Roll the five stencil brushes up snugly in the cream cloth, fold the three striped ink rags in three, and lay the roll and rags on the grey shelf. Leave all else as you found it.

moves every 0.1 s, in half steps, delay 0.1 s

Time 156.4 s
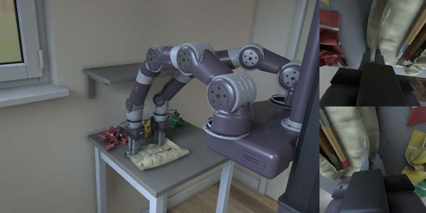C521 R505656538500600501438499578018e551551517 L477658516499600501563501422017e503543483

hold
R504504498
L503506497
R504506498500500500496 L503506497500500500497
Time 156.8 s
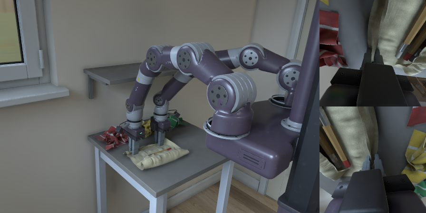C521 R505656538499600501438499578013e551551517 L477658516499600501563501422013e503543483

R505506497 L503504497500500500505
L503504497500500500508
hold
R505506497500500500497 L503506497500500500504
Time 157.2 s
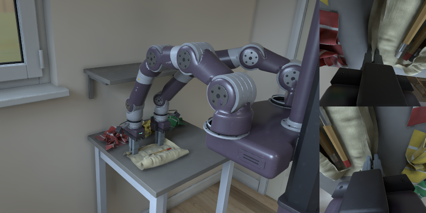C521 R505656537499600501438498578010e551551517 L477658515499600501563502422010e503543483

R505506497500500500497
L503504497
R503504500
L503506497500500500490
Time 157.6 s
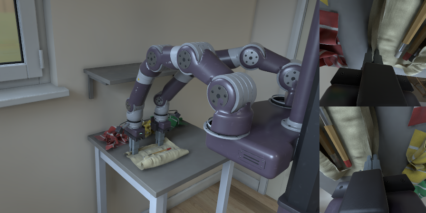C521 R505656537499600501438498578005e551550516 L477658515499600501562502422010e503543483

R504506498
L503504497
hold
R504504498
hold
R504506498500500500495
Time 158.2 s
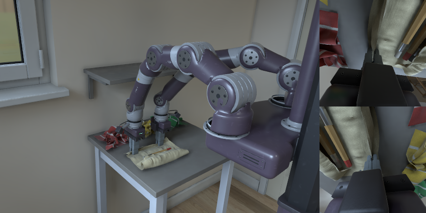C521 R505656537499600501438498578005e551550516 L477658515499600502562502422009e503543483

hold
L503506497
R503504500
L503504497
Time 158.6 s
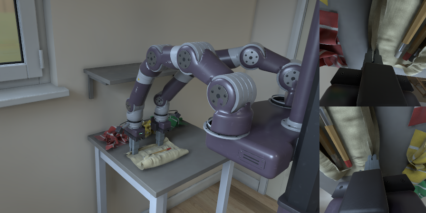C521 R505656537499600501438498578002e551550516 L477658515499600502562502422009e503543483

R503506500
hold
hold
L503506497
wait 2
R506502500 L503502497
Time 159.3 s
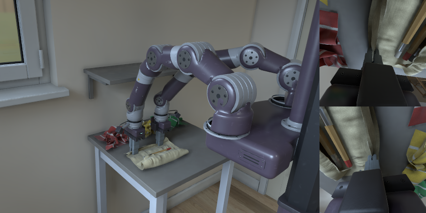C521 R505656537499600501438498578002e551550516 L477658515499600502562502422009e503543483

R506498500 L504498495
R505490497502500501500 L505490494500498503500
R507482495 L505480494
R507476495503500503500 L508474494503500503500
